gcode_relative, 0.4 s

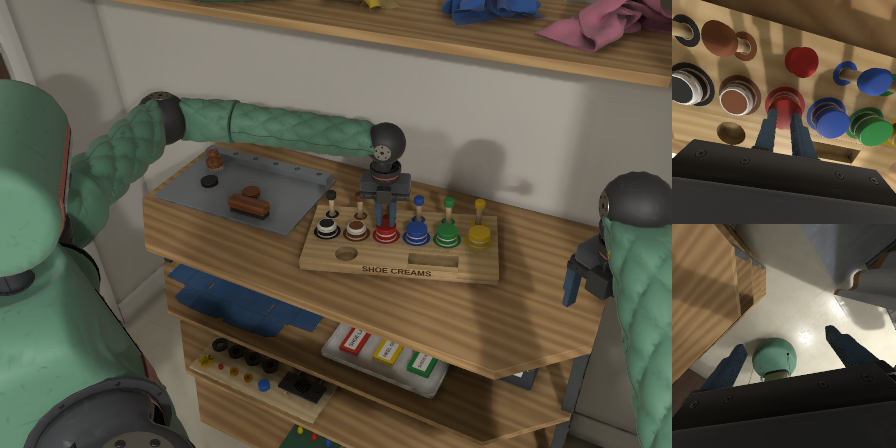R 752 -289 1080, 0 0 -100, 0 -100 0, 110. L 805 316 876, 0 1 -100, 73 -68 0, 20. Camera 101 -636 1773, 41 68 -61, 84 -54 -5

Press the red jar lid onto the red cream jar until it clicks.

T1 G91 G1 X-0.6 Y-0.1 Z0.4
T2 G91 G1 X-0.4 Y-0.5 Z-13.1
